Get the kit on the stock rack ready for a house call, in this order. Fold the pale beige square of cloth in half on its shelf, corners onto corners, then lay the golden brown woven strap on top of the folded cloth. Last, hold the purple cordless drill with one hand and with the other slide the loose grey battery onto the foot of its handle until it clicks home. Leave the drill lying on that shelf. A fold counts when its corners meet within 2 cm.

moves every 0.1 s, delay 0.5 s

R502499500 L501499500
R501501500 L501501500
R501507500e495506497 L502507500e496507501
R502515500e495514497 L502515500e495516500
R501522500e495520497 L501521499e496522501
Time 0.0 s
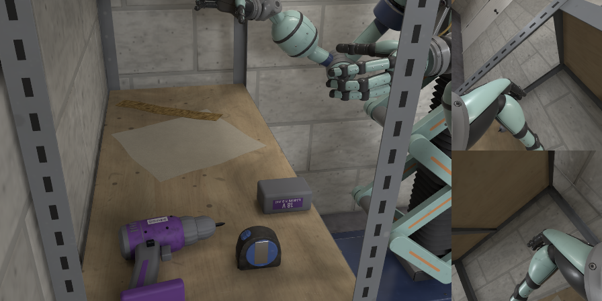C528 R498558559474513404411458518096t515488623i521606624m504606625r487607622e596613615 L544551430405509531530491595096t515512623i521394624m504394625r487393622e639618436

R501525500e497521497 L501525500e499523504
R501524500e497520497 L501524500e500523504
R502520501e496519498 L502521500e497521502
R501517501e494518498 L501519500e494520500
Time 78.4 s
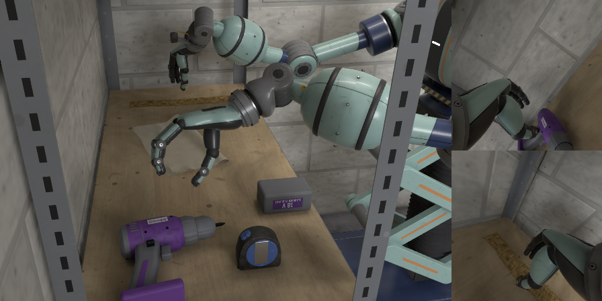C528 R466612575491600498461498592047t515516625i521578626m504578625r488579622e555594579 L479596415464584459592539500048t515484624i521422625m504422625r488421622e599575408

R502505502
R502511503 L501499501
R501516503
R500518503
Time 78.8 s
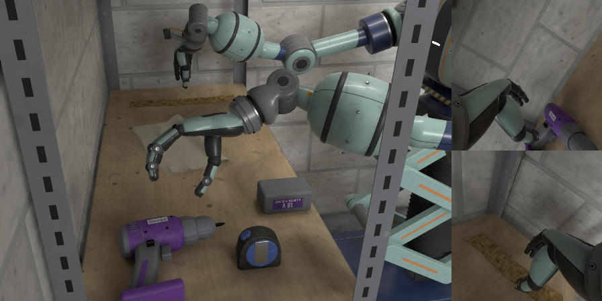C528 R468612578494600497471501596057t515511625i521583626m504583625r487583622e554592579 L479595411463583457592539496065t514493624i521413625m504413625r488412622e600575407

R501521503
R502519503
R502516503
R502513502
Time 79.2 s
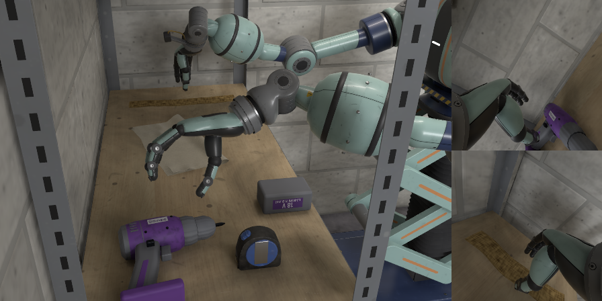C528 R468616579494600498471500596057t515510625i521583626m504583625r487584622e555594579 L479596411463583457592539496066t514493624i521413625m504413625r488412622e600575407

R502508501
R503505500
hold
hold
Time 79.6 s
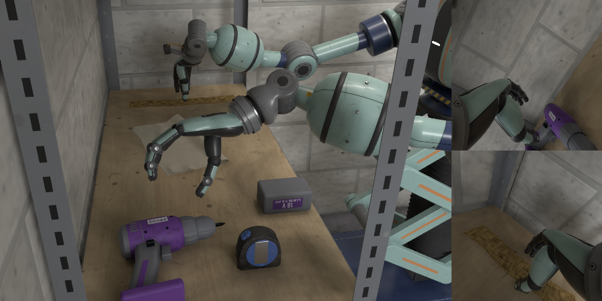C528 R467624580494600498471500596057t515510625i521583626m504583625r487584622e556598580 L479596411463583457592539497066t514493624i521413625m504413625r488412622e600575407

Rm500501501
hold
hold
R503502501
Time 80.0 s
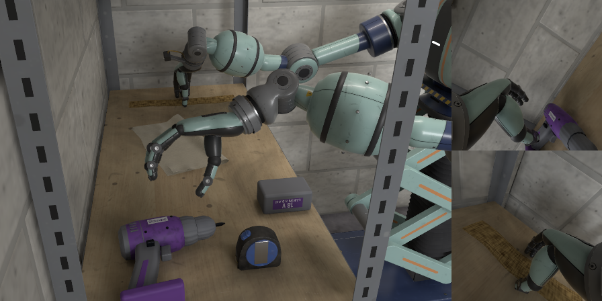C528 R467627580493600498471500596057t515510625i521583626m504583625r487584622e556599580 L479595411463583457592539497066t514493624i521413625m504413625r488412622e600575407

R503501501t500501500i500499500m500499501r500498500
Rt500505500i500495500m500495501r500495500
Rm500495500
Ri500495500m500495500r500495500
Rt500504500i500495500m500495500r500495500
Rt500504500i500495500m500495500r500495500
Rt500504500i500494500m500495500r500495500
Rt500504500i500494500m500495500r500495500
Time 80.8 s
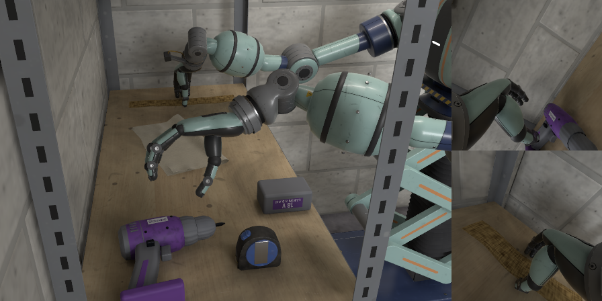C528 R467627580493600498471500596051t515514625i521579626m504581626r488580622e556599580 L479595411463583457592539497066t514493624i521413625m504413625r488412622e600575407

Rt500505500i500494500m500495500r500495500
Rt500505500i500494500r500495500
Rt500505500i500494500m500496501r500495500
Rt500506500i500494500m500496501r500495500
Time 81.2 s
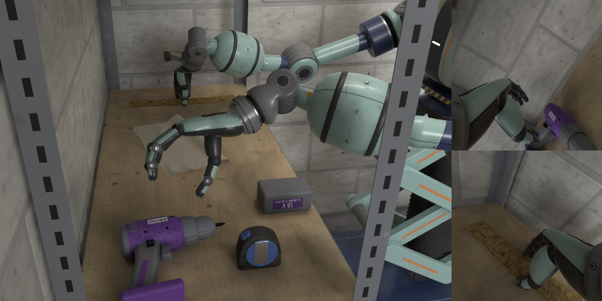C528 R467627580493600498471500596042t515518625i521573626m504577625r488574622e556599580 L479595411463583457592539497066t514493624i521413625m504413625r488412622e600575407

Rt500506499i500494499m500495500r500495500
Rt500506500i500494500m500494500r500495500
Rt500505500i500494500m500494500r500495500
Rt500504500i500495500m500495500r500495500
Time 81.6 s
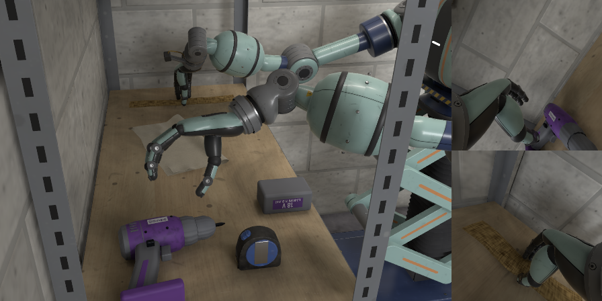C528 R467627580493600498471500596031t515523625i521566626m504573625r488567622e556599580 L479595411463583457592539497066t514493624i521413625m504413625r488412622e600575407

Rt500505500i500494500m500495500r500495500
Rt500505500i500494500m500495500r500495500
Rt500505500i500494500m500495500r500495500
Rt500506499i500493498m500495500r500495500
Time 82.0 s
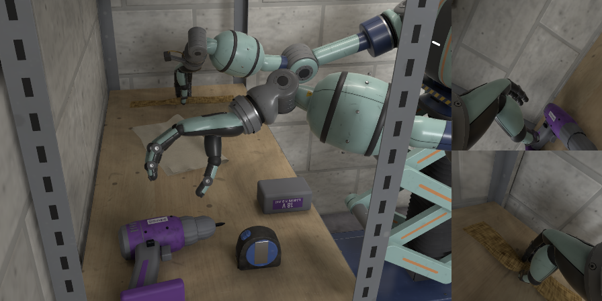C528 R467627580493600498471500596019t515529625i521559626m504567625r488561622e556599580 L479595411463583457592539497066t514493624i521413625m504413625r488412622e600575407

Rt500507499m500495500r500494500
Rm500495500r500494500
Rt500502499i499499499m500495500r500495500
Ri499499500m500495500
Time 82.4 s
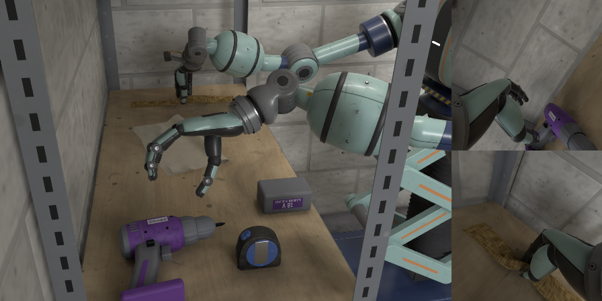C528 R467627580493600498471500596008t515534625i521553626m504561625r487555622e556599580 L479595411463583457592539497066t514493624i521413625m504413625r488412622e600575407

Rm500494500
Ri500499500m500494500
Rm500494500
Ri500497499m500498499
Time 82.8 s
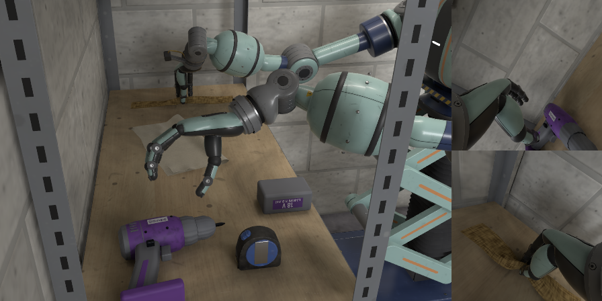C528 R467627580493600498471500596004t515535625i522552626m504557626r487549622e556599580 L479595411463583457592539497066t514493624i521413625m504413625r488412622e600575407

Rt501512497i499492497m500497498
Rt502521493i499488495m500495497
Rt503527490i499486494m501493496
hold
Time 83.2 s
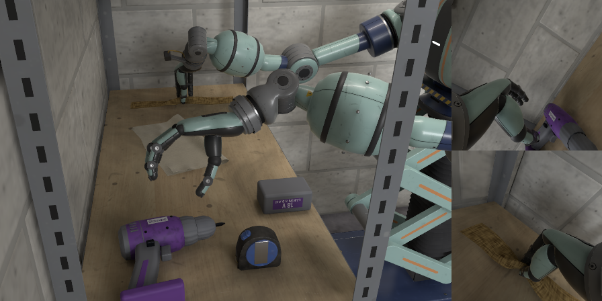C528 R467627580493600498471500596002t515533625i521551626m504551626r487547622e556599580 L479595411463583457592539497066t514493624i521413625m504413625r488412622e600575407

R503502500
Ri502486494
Rm500494497
Rt504526490
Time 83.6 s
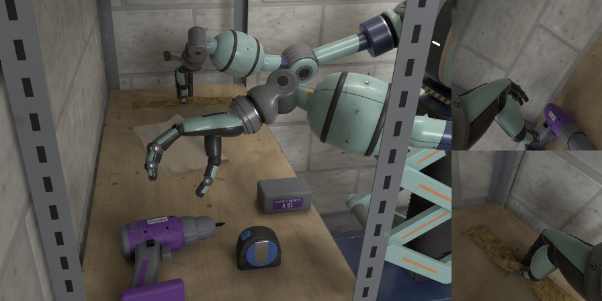C528 R467627580493600498471500596000t515534625i520548625m504550625r487547622e556599580 L479595411463583457592539497066t514493624i521413625m504413625r488412622e600575407

Rm500493497
hold
hold
R503498500
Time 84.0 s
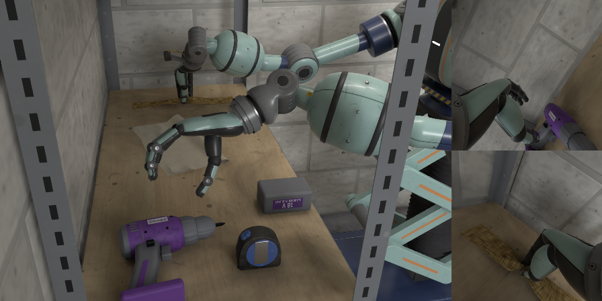C528 R467627580493600498471500596000t514534625i521547625m505550625r487547622e556599580 L479595411463583457592539497066t514493624i521413625m504413625r488412622e600575407

R503495500
R503489500t504527490
R503482501
R503477501
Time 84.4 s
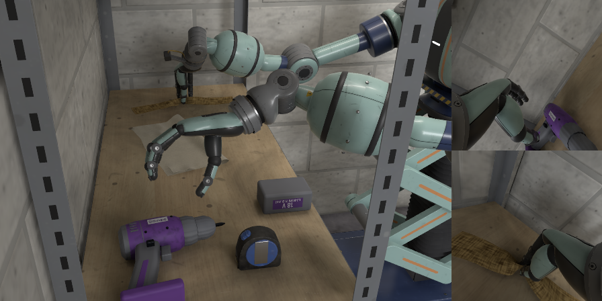C528 R467627580493600498471500596000t514534625i522547624m505549625r487547622e556599580 L479595411463583457592539497066t514493624i521413625m504413625r488412622e600575407

R502475501
R502476500i497487494
R503480500
R503488501
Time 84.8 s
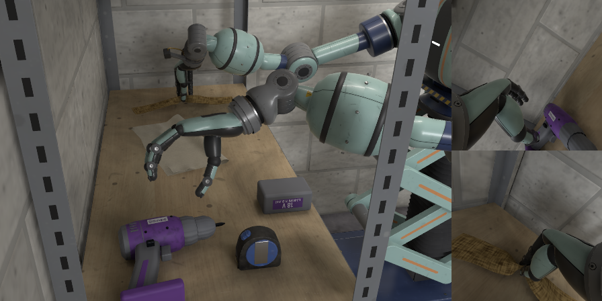C528 R467623580494600498471500596000t514535625i522547624m505549625r487547622e556597580 L479596411464583457592539497066t514493624i521413625m504413625r488412622e600575407

Rm500493496
R503499501
hold
hold
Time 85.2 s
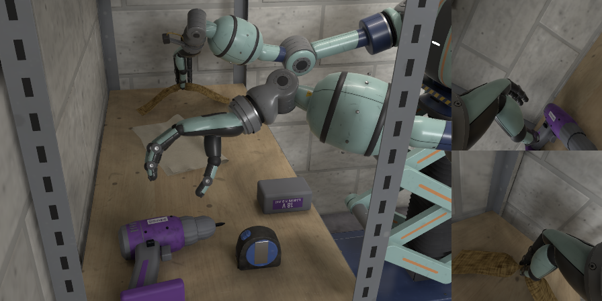C528 R467614580494600498471500596000t514535625i522547625m505549625r487547622e554592579 L479595411463583457592539497066t514493624i521413625m504413625r488412622e600575407

hold
R502487498501494501500
R502474495501487502500
R502464490501481503500
R502461486501478504500
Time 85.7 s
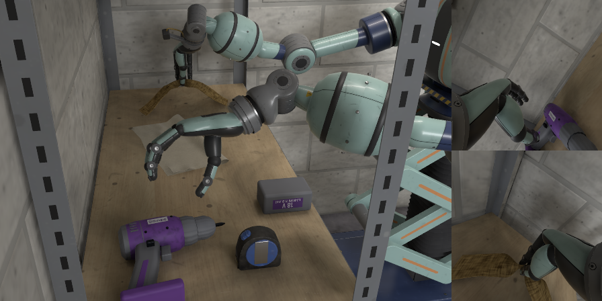C528 R467613580494600498471500596000t514535625i523547625m504549625r487547622e554591579 L479596411463583457592539497066t514493624i521413625m504413625r488412622e600575407

R501463480502475504500e497490503
R500467475502473504500
R500473471502473504500
R499477467501472504500
